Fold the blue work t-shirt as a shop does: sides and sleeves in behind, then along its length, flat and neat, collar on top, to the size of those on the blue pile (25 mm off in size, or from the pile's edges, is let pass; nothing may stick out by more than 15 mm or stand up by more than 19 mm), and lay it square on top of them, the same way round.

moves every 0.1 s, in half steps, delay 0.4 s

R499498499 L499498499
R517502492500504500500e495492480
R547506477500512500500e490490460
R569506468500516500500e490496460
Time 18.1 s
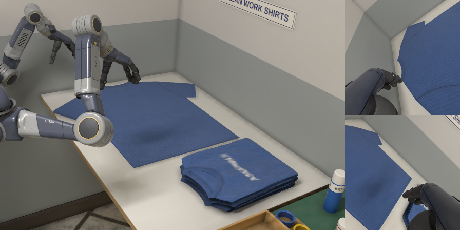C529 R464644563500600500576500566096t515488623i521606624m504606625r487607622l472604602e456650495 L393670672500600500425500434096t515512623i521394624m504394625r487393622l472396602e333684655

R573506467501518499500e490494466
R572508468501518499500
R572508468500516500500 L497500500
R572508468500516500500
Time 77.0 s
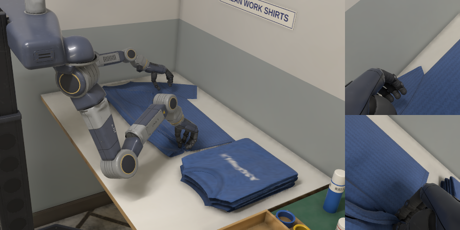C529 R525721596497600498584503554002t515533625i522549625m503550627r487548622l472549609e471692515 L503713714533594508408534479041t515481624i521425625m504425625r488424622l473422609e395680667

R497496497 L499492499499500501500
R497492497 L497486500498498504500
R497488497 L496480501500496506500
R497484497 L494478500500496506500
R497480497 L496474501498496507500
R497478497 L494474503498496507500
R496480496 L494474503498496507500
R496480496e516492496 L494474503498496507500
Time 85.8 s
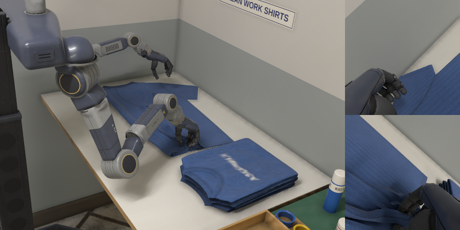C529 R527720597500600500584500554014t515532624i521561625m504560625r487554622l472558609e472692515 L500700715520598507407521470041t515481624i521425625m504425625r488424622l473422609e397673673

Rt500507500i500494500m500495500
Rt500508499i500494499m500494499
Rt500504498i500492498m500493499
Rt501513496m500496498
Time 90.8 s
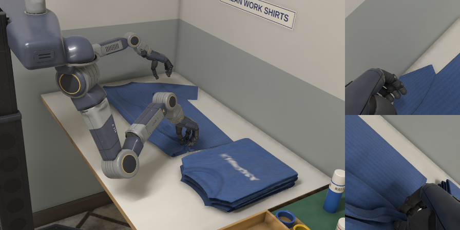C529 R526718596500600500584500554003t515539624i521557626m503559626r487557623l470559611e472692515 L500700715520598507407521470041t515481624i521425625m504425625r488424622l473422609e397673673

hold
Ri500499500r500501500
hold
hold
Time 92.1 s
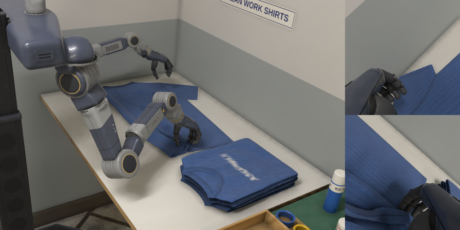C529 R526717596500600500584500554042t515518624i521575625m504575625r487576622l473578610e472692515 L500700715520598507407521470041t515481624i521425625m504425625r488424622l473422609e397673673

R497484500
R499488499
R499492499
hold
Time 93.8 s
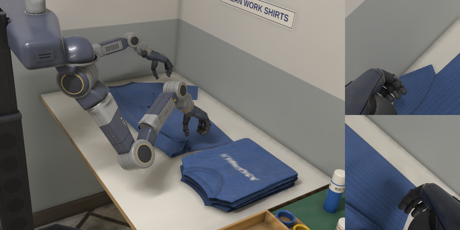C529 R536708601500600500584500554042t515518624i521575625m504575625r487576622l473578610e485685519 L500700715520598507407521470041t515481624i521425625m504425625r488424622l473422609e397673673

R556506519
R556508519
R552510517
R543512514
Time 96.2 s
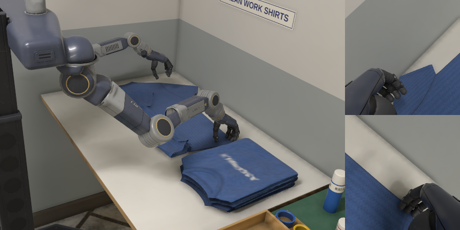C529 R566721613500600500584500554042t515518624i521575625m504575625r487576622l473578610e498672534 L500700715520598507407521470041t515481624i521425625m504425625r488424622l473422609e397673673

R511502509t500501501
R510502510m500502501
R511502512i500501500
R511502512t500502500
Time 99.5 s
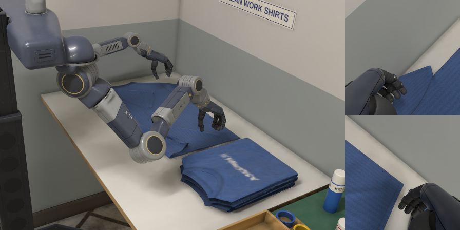C529 R547702598501600500584499554042t515519624i521575625m504576625r487576622l473578610e493678519 L500700715520598507407521470041t515481624i521425625m504425625r488424622l473422609e397673673

R471498478
R483500485
R495500494
hold
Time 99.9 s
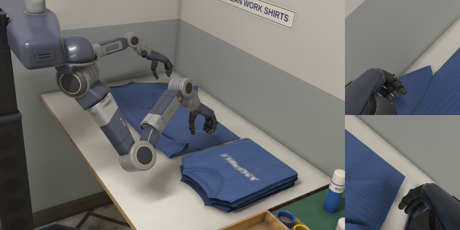C529 R539701590500600500584500554042t515519624i521575625m504576625r487576622l473578610e485683513 L500700715520598507407521470041t515481624i521425625m504425625r488424622l473422609e397673673

hold
R491504505
R483508511
R477514516e496504504
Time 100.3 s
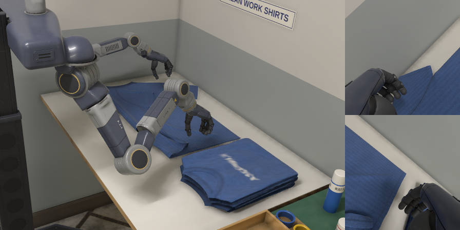C529 R536701588500600500584500554042t515519624i521575625m504576625r487576622l473578610e482685511 L500700715520598507407521470041t515481624i521425625m504425625r488424622l473422609e397673673

R477518519
R478520518
R478524518
R481526515
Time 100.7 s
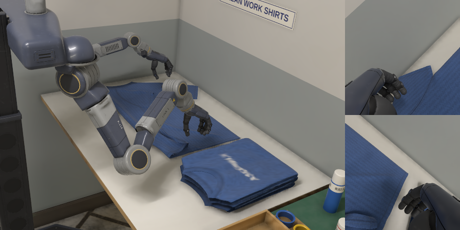C529 R533703590500600500584500554042t515519624i521575625m504576625r487576622l473578610e481686512 L500700715520598507407521470041t515481624i521425625m504425625r488424622l473422609e397673673

R481528512
R487530510
R490530507
R493530504
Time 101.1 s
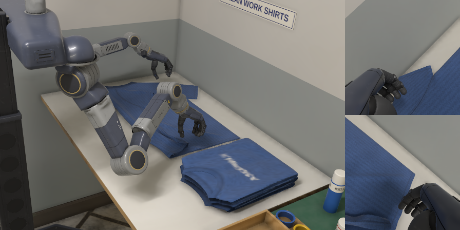C529 R529707594500600500584500554042t515519624i521575625m504576625r487576622l473578610e479688513 L500700715520598507407521470041t515481624i521425625m504425625r488424622l473422609e397673673

R496530501
R497526500
R497522497
R499512499e499500496
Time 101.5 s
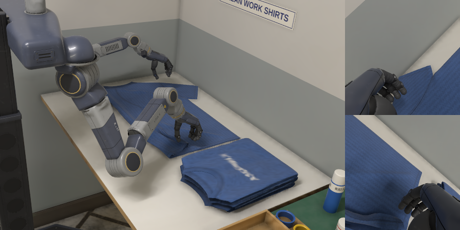C529 R527714596500600500584500554042t515519624i521575625m504576625r487576622l473578610e475690515 L500700715520598507407521470041t515481624i521425625m504425625r488424622l473422609e397673673

hold
hold
hold
Rt500504500i500496500m500496500r500496500l500497500
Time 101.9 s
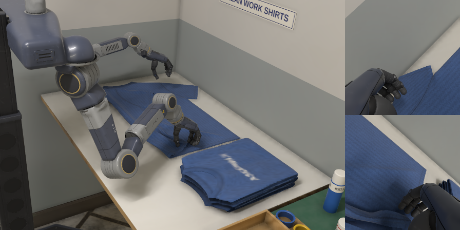C529 R526720597500600500584500554042t515519624i521575625m504576625r487576622l473578610e472692515 L500700715520598507407521470041t515481624i521425625m504425625r488424622l473422609e397673673

Ri500495500m500495500r500495500
Rt500504500r500495500l500496500
Rt500504500i500495500m500495500r500495500l500496500
Ri500496500m500495500r500495500l500496500
Rt500503500i500495500r500495500l500496500
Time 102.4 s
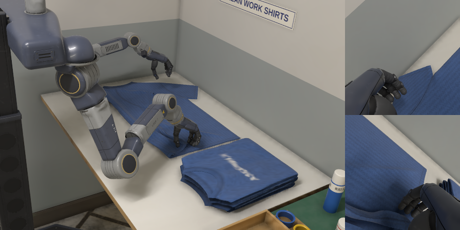C529 R526720597500600500584500554038t515520624i521574625m504574625r487574622l473576610e472692514 L500700715520598507407521470041t515481624i521425625m504425625r488424622l473422609e397673673

Rt500504500i500495500m500495500r500495500l500495500
Ri500495500m500495500r500495500l500495500
Rt499504500i500495500m500495500r500495500l500495500
Rt499504500i500495500m500495500r500495500l500494500
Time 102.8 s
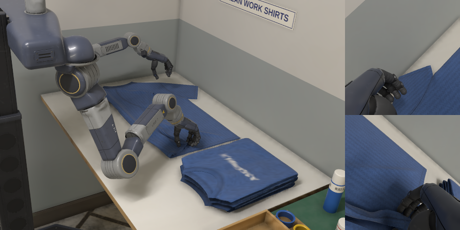C529 R526720597500600500584500554028t515524624i521568625m504567625r488567622l472572610e472692514 L500700715520598507407521470041t515481624i521425625m504425625r488424622l473422609e397673673

Rt500504500i500495500m500495500r500495500l500494500
Rt500504500i500495500m500495500r500495500l500494500
Rt500505500i500495500m500495500r500495500l500494500
Rt500505500i500495500m500495500r500495500l500494500
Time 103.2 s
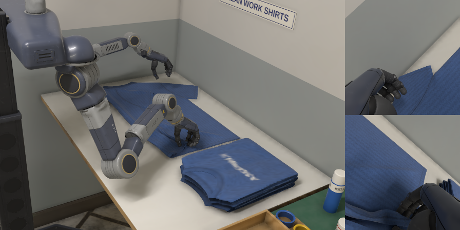C529 R526720597500600500584500554018t515528624i521562625m504562625r488561622l472566610e472692514 L500700715520598507407521470041t515481624i521425625m504425625r488424622l473422609e397673673

Rt500505500i500494500m500495500r500495500l500494500
Rt500505500i500494500m500495500r500495500l501494500
Rt500506500i500494499m500495500r500495500l501494500
Rt500507499i500494498m500494499r500496500
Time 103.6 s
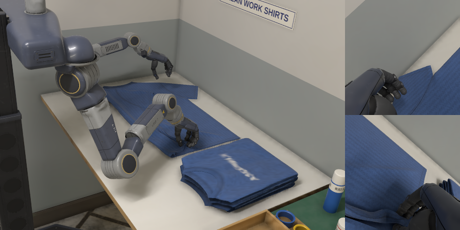C529 R526720597500600500584500554008t515533624i521556626m504556625r487555622l472558610e472692514 L500700715520598507407521470041t515481624i521425625m504425625r488424622l473422609e397673673

Rt500505499i500496499m500498499
Rt502520493i499489496m501494497
Rt504534485i497481492m501490494
Rt506543477i496476488m501487493
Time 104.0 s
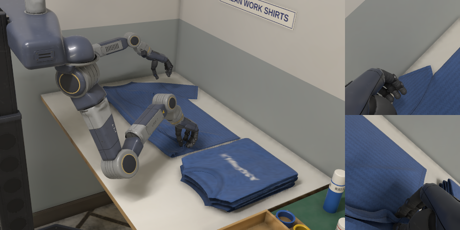C529 R526720597500600500584500554002t515535626i521552626m504552626r487549622l472551610e472692514 L500700715520598507407521470041t515481624i521425625m504425625r488424622l473422609e397673673

Ri496477488m501486492
hold
Ri496477488m503486493
hold
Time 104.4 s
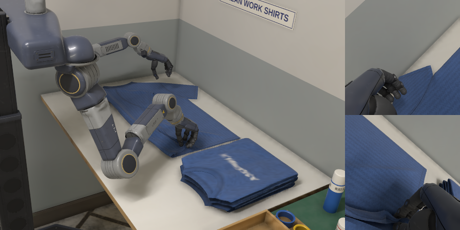C529 R526720597500600500584500554001t515535626i523550626m503552627r487547622l473549610e472692514 L500700715520598507407521470041t515481624i521425625m504425625r488424622l473422609e397673673

hold
hold
Rm501484491
hold
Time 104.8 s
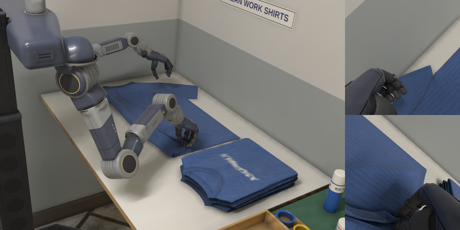C529 R526720597500600500584500554000t515537625i522551626m505554627r487547622l473549610e472692514 L500700715520598507407521470041t515481624i521425625m504425625r488424622l473422609e397673673

hold
hold
Ri496476488
hold
hold
hold
Rt505542477
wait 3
R497494497
R495486494
R496480493
R496478493m501483492
R493476493
R493476493
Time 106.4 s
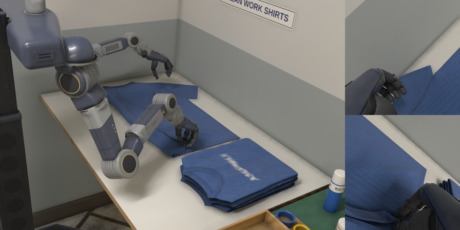C529 R526719597500600500584500554000t515537625i522551626m504553627r487547622l473549610e472692514 L500700715520598507407521470041t515481624i521425625m504425625r488424622l473422609e397673673

R493476493t505543477i496476488m500483491
R493478493
R495480494
R496484496
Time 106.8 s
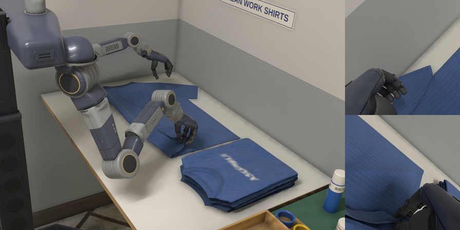C529 R525715595500600500584500554000t515536625i522550626m505553628r487547622l473549610e473692514 L500700715520598507407521470041t515481624i521425625m504425625r488424622l473422609e397673673

R496490496
hold
hold
hold
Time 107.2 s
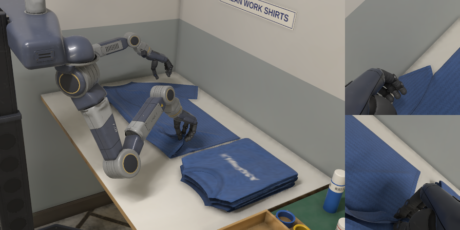C529 R524710594500600500584500554000t515536625i521550626m503553628r487547622l473549610e474691514 L500700715520598507407521470041t515481624i521425625m504425625r488424622l473422609e397673673

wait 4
R495492494
R489482488
R484478483
R481476480e499500490
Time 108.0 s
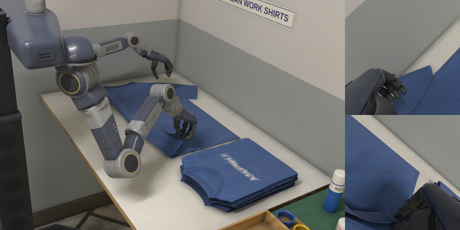C529 R524709594500600500584500554000t515536625i521550626m503553628r487547622l473549610e474691514 L500700715520598507407521470041t515481624i521425625m504425625r488424622l473422609e397673673

R479476478e498500489
R475478477e492502491
R471482475
R468482472
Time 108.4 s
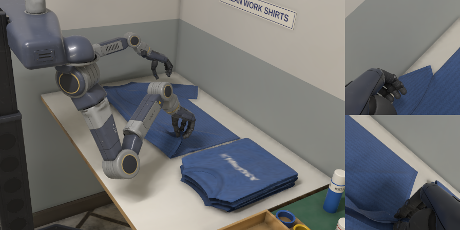C529 R521706591500600500584500554000t515536625i521550626m503553628r487547622l473549610e473691513 L500700715520598507407521470041t515481624i521425625m504425625r488424622l473422609e397673673

R467484471
R464488471
R464490471
R464494471e459512495
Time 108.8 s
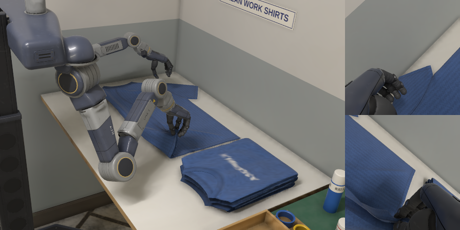C529 R516701586500600500584500554000t515536625i521550626m503553628r487547622l473549610e470692511 L500700715520598507407521470041t515481624i521425625m504425625r488424622l473422609e397673673

R464498471
R465502472
R468504475
R474504478e444510511
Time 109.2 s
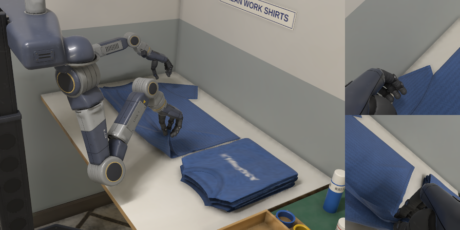C529 R509699580500600500584500554000t515536625i521550626m503553628r487547622l473549610e462695510 L500700715520598507407521470041t515481624i521425625m504425625r488424622l473422609e398673673

R477504481e468502489
R479508484e485496473
R486506488e492496480
Re496498496
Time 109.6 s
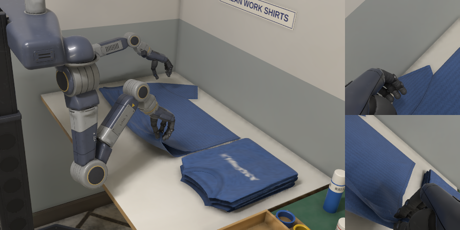C529 R502699575500600500584500554000t515536625i521550626m503553628r487547622l473549610e449698511 L500700715520598507407521470041t515481624i521425625m504425625r488424622l473422609e398673673

hold
hold
hold
hold
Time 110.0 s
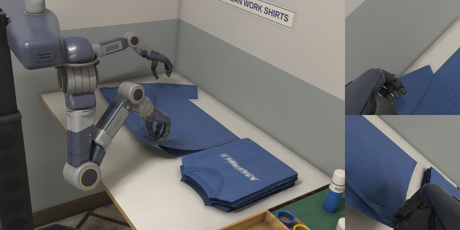C529 R499700572500600500584500554000t515536625i521550626m503553628r487547622l473549610e444698507 L500700715520598507407521470041t515481624i521425625m504425625r488424622l473422609e398673673

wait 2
R510496505e503508530
R517498509497500503500e507512548
R517504512496500507500e533504526
R521500513496500507500e567492492
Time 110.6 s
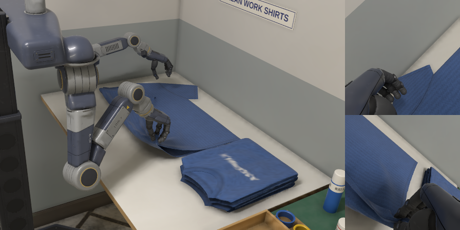C529 R499700572500600500584500554000t515536625i521550626m503553628r487547622l473549610e444698507 L500700715520598507407521470041t515481624i521425625m504425625r488424622l473422609e398673673

R526496514497500506500e584480479
R531496515497500506500e583476483
R532498517496500507500e578476492
R529500519496500507500e569476501
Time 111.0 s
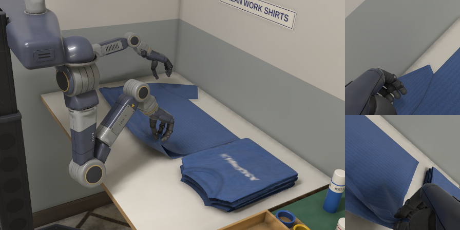C529 R502700575497600498584504554000t515536625i521550626m503553628r487547622l473549610e447699513 L500700716520598507407521470041t515481624i521425625m504425625r488424622l473422609e398673673

R530506521494500508500
R532512519495500510500
R531518518495500510500
R531524518495500510500
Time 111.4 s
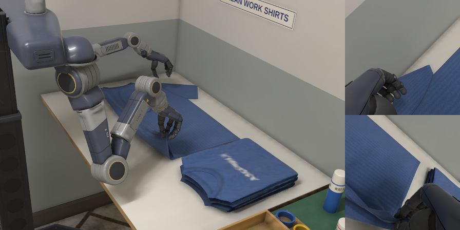C529 R508700578491599494584510554000t515536625i521550626m503553628r487547622l473549610e465694511 L500700715520598507407521470041t515481624i521425625m504425625r488424622l473422609e398673673

R526526516495500510500
R524526513494500508500
R522526512494500508500
R520528509494500508500
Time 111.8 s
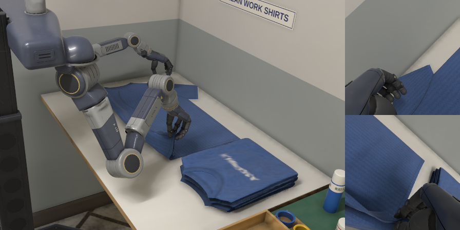C529 R515703583484598490583519553000t515536625i521550626m503552628r487547622l473549610e476690513 L500700715520598507407521470041t515481624i521425625m504425625r488424622l473422609e397673673

R515526508496500507500
R513526507497500506500
R511522506497500506500
R507520504497500506500
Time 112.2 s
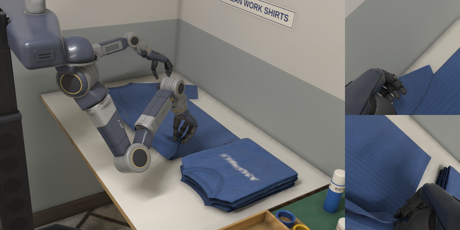C529 R520709586477596485581528552000t515536625i521550626m503552627r487547622l473549610e481687516 L500700715520598507407521470041t515481624i521425625m504425625r488424622l473422609e397673673

R504512502
hold
R499498499
hold
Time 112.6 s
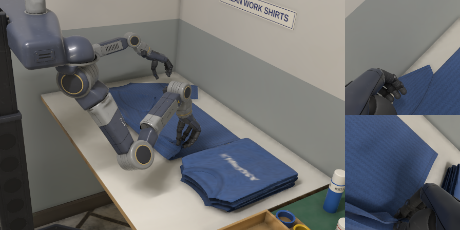C529 R523715588472594482579533551000t515536625i521550626m503552627r487547622l473549610e484686518 L500700715520598507407521470041t515481624i521425625m504425625r488424622l473422609e397673673

Lr500501500l500501500
L492498491499500501500t500499500i500501500m500501500
L481500482498500504500e487502501
L472502477500500506500
L470502474498500507500
L470506474497500508500
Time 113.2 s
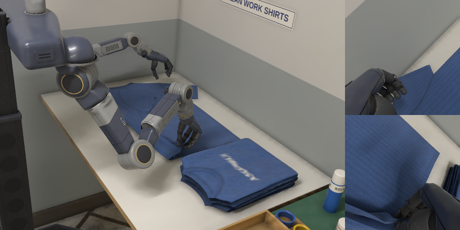C529 R524716588471594482579534551000t515536625i521550626m503552627r487547622l473549610e484686519 L500700715520598507407521470041t515481624i521425625m504425625r488425622l473422609e397673673

L470508474497500508500
L470512471497500508500
L471514472497500508500
L474514475497500508500
